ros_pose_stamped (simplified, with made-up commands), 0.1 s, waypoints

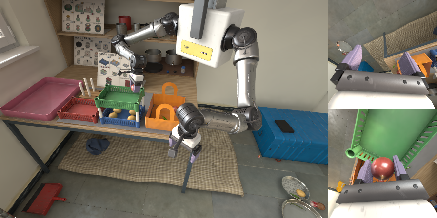R 381 -212 262, 20 -6 -98, -30 -96 0, 49. L 551 301 287, 0 0 -100, 0 -100 0, 94. Base. Camera 903 498 813, -58 -51 -63, -68 73 4
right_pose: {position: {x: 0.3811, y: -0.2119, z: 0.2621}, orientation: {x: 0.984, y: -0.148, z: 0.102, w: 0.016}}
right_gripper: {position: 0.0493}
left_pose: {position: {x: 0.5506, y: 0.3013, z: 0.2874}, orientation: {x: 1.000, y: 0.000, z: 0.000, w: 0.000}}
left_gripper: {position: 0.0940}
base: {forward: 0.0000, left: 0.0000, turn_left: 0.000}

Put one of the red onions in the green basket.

right_pose: {position: {x: 0.4380, y: -0.2633, z: 0.2586}, orientation: {x: 0.992, y: -0.073, z: 0.106, w: 0.009}}
right_gripper: {position: 0.0390}
left_pose: {position: {x: 0.5504, y: 0.3014, z: 0.2873}, orientation: {x: 1.000, y: 0.000, z: 0.000, w: 0.000}}
base: {forward: -0.0001, left: 0.0000, turn_left: 0.000}
